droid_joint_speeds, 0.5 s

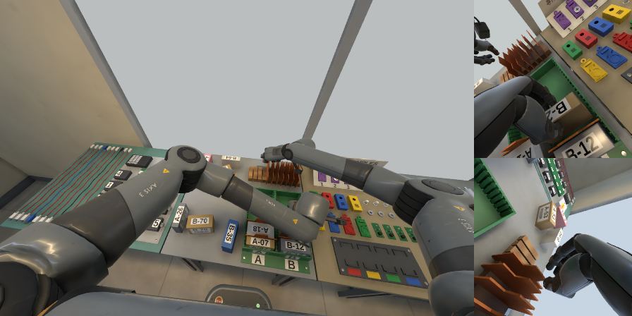R joints 57 47 -72 79 87 -28 -61, 692 -117 140, 50 -4 -87, 6 100 -1, 13, tips 17 32 124, 25 62 125, 6 61 124, -13 40 67. L joints 76 5 -98 93 51 -74 110, 382 -201 123, -30 1 -95, -95 6 30, 25, tips 16 -26 123, 25 -67 125, 6 -67 125, -14 -43 56. Torso joints 787. Base. Camera 130 7 742, 68 6 -73, 9 -100 0

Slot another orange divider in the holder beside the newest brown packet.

[-0.07, -0.09, 0.01, -0.11, 0.03, 0.05, -0.11, 0.87, 0.000, 0.000, 0.000, 0.000, 0.000, 0.000, 0.000, 0.000, 0.000, 0.000, 0.000, 0.000, -0.15, -0.09, -0.15, -0.19, -0.15, 0.14, 0.03, 0.89, 0.002, 0.001, 0.002, 0.000, 0.000, 0.000, 0.000, 0.000, 0.000, 0.000, 0.000, 0.000, 0.000, 0.000, 0.000, 0.000]
